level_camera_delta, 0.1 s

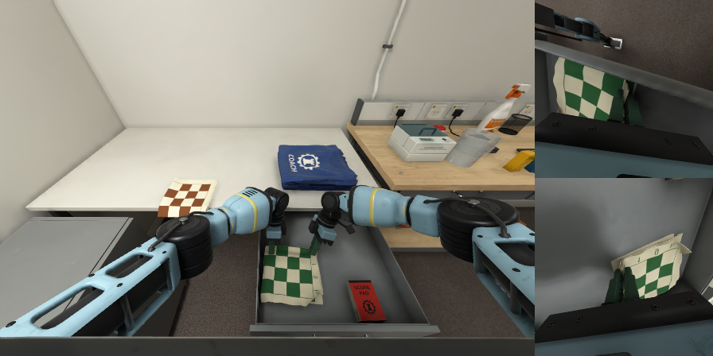R 168 639 311, -29 88 -38, 2 -39 -92, 5. L 15 643 316, -5 92 -38, -1 38 93, 4. Base. Head 0 42. Camera 1416, 0 67 74, 100 0 0

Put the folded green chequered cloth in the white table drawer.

R500499503502500500515 L500497504501500500515 B500500500 E499500
